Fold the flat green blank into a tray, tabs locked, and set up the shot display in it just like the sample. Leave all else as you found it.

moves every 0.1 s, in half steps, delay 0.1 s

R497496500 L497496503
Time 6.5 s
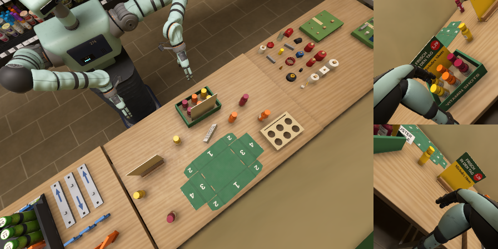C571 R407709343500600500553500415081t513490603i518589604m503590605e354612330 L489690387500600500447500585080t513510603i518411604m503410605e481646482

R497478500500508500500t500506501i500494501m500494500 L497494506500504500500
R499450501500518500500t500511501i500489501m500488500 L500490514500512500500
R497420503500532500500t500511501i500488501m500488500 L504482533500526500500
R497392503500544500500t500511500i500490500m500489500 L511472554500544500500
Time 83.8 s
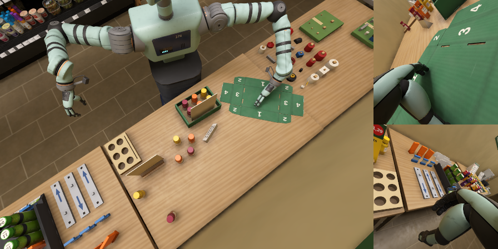C571 R368674329501600500466500406045t513510605i518568606m503568605e343645417 L603741374500600498562502578080t510531589i518390590m503388590e605660451

L457506545500510503500m501502502
L457506545500510503500t505500501
L457506542500508503500m502502502
L465506535500506503500m502503502e494494520
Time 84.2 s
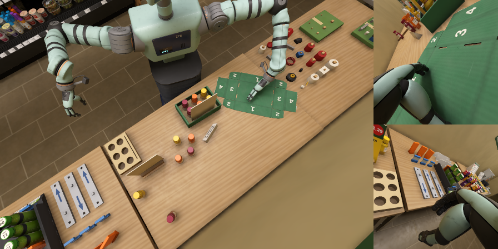C571 R368674329501600500466500406045t513510605i518568606m503568605e343645417 L594741382500600498568501573080t511532589i518390590m502388590e604653455

L474506525t505499500
L487506516
L494506508m502504502
Lt504499501m502504503
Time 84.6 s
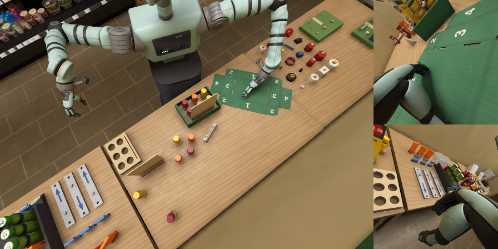C571 R368674329501600500466500406045t513510605i518568606m503568605e343645417 L589741387499600498570502571080t513532588i518390590m503388590e603651458

Lm503504503
L499506507499502501500
L500506514499504501500
L503506523500504500500m502505503e497506511
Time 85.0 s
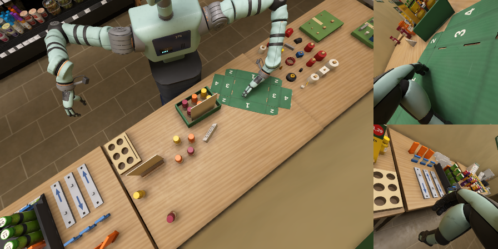C571 R368674329501600500466500406045t513510605i518568606m503568605e343645417 L589741387499600498570502571080t513532588i518390590m503388590e603651458

L506506534500508500500t503499502e494508523
L507506541499510501500t502499502e493510527
L508506540500508503500e493510527
L508506534501506501500t501499501m501505503e493512527
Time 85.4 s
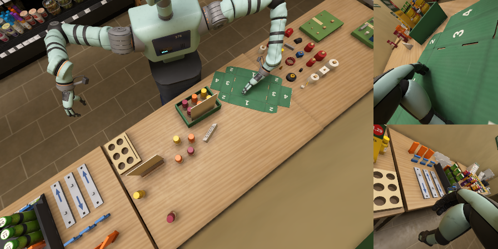C571 R368674329501600500466500406045t513510605i518568606m503568605e343645417 L590741392499600498574502567080t515531589i518390590m504389591e602650462

L506508523500504500500t501499501e496510516
L503508511499502501500m500505503
Lt500499501
hold
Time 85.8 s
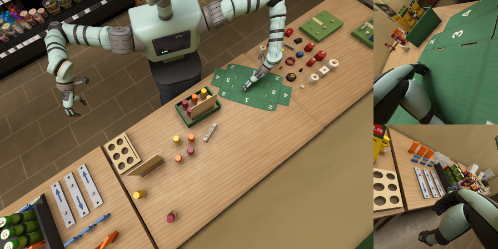C571 R368674329501600500466500406045t513510605i518568606m503568605e343646417 L591741396499600498576502565080t514531589i518390590m504389591e601651464

L501504507
L501492507m501506503e497500508
L503474506t500499501e493496521
L500444500499498501500m500502500e489492531
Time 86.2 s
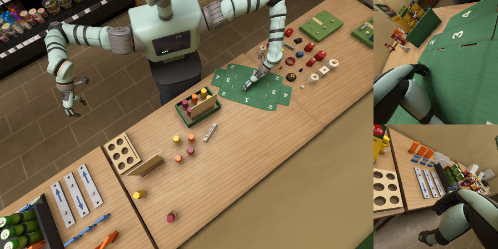C571 R368674329501600500466500406045t513510605i518568606m503568605e343646417 L591740397499600498576502565080t514531589i518390590m504392592e601650465

L496420493500494500500t499500499m499497498e484496541
L490412473500484500500t499501499m499495498e487500533
L487414450500470500500m499496498e494496511
L485420431503460500500e504478482
